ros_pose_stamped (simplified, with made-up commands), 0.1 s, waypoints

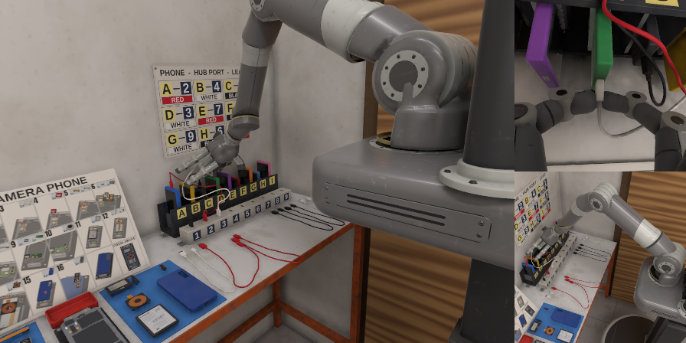R 820 -145 954, 67 9 -73, -8 100 5, 2, tips 0 -15 157, 30 126 156, 0 10 159, -30 124 158. Base. Camera -108 535 1267, 68 -68 -27, -72 -70 -4
pose: {position: {x: 0.8199, y: -0.1450, z: 0.9537}, orientation: {x: -0.028, y: 0.931, z: 0.035, w: 0.362}}
gripper: {position: 0.0015}
thumb: {thumb_x: 0.0000, thumb_y: -0.0147, thumb_z: 0.1567}
index: {index_x: 0.0303, index_y: 0.1261, index_z: 0.1556}
middle: {middle_x: 0.0000, middle_y: 0.0101, middle_z: 0.1589}
ring: {ring_x: -0.0303, ring_y: 0.1241, ring_z: 0.1576}
base: {forward: 0.0000, left: 0.0000, turn_left: 0.000}

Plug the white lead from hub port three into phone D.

pose: {position: {x: 0.8206, y: -0.1461, z: 0.9452}, orientation: {x: -0.028, y: 0.931, z: 0.036, w: 0.362}}
gripper: {position: 0.0000}
thumb: {thumb_x: 0.0000, thumb_y: -0.0013, thumb_z: 0.1501}
index: {index_x: 0.0303, index_y: 0.1263, index_z: 0.1557}
middle: {middle_x: 0.0000, middle_y: -0.0112, middle_z: 0.1461}
ring: {ring_x: -0.0303, ring_y: 0.1261, ring_z: 0.1556}
base: {forward: 0.0000, left: 0.0000, turn_left: 0.001}
